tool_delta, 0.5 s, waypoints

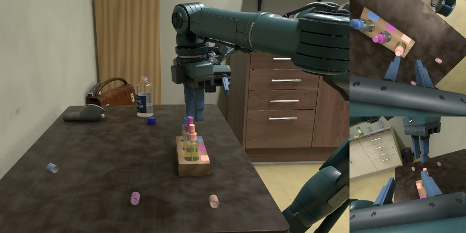R 99 204 903, -2 25 -97, -100 1 2, 58. L 45 226 776, 7 100 5, 38 2 -92, 34. Base. Camera 1111, 0 29 96, 100 0 0

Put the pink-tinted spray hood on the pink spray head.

R500500500 L494545497502519386500 B500500500
